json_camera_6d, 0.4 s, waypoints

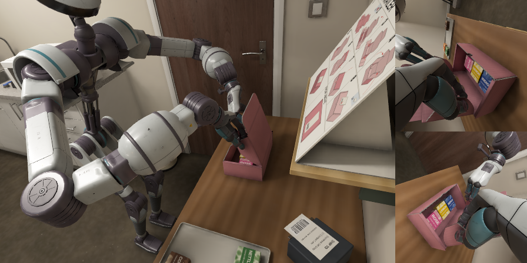R 157 41 891, 62 73 29, 25 -54 81, 2, tips 22 45 152, 29 67 154, 6 67 153. L 238 -34 1045, 79 60 11, 42 -67 61, 0, tips 22 -40 153, 30 -62 154, 6 -58 153. Base. Camera 1576, -16 -80 -58
{"right": {"position": [0.157, 0.041, 0.891], "rotation": [-0.746, 0.425, 0.513, 0.250, -0.535, 0.807], "gripper": 0.002, "thumb": [0.022, 0.045, 0.152], "index": [0.029, 0.067, 0.154], "middle": [0.006, 0.067, 0.153]}, "left": {"position": [0.238, -0.034, 1.045], "rotation": [-0.445, 0.437, 0.781, 0.423, -0.667, 0.614], "gripper": 0.000, "thumb": [0.022, -0.040, 0.153], "index": [0.030, -0.062, 0.154], "middle": [0.006, -0.058, 0.153]}, "base": [0.000, 0.000, 0.000]}

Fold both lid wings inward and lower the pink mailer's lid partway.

{"right": {"position": [0.144, 0.058, 0.912], "rotation": [-0.587, 0.583, 0.562, 0.275, -0.509, 0.816], "gripper": 0.000, "thumb": [0.022, 0.052, 0.150], "index": [0.029, 0.064, 0.153], "middle": [0.006, 0.068, 0.154]}, "left": {"position": [0.233, -0.019, 1.061], "rotation": [-0.244, 0.562, 0.790, 0.395, -0.686, 0.610], "gripper": 0.000, "thumb": [0.022, -0.047, 0.151], "index": [0.030, -0.059, 0.152], "middle": [0.006, -0.058, 0.153]}, "base": [0.000, 0.000, 0.000]}
